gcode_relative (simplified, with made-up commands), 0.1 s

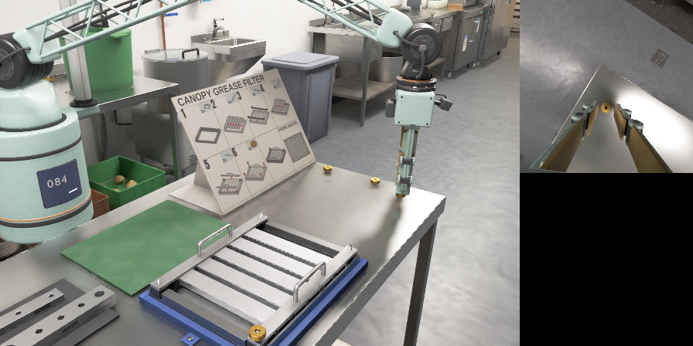R 985 441 915, 0 0 -100, 41 -91 0, 40. Base. Camera 1357 -640 1422, -56 73 -41, 79 61 0

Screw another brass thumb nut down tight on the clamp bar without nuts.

G91 G1 X-0.5 Y-0.2 Z-4.1
